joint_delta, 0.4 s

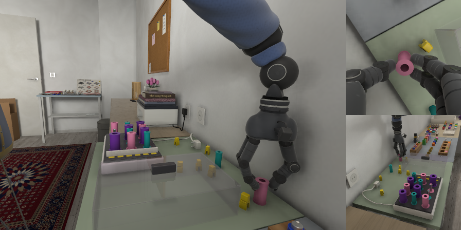R joints 120 34 -136 75 -69 30 -23, 916 -423 62, 0 0 -100, -86 51 0, 24, tips 0 -24 177, 15 22 178, -15 23 179. Torso joints 503. Base. Camera 556 -750 301, 32 93 -18, 95 -32 4

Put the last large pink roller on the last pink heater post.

R503499500499497502498482t500517493i500488496m500487495 B500500500
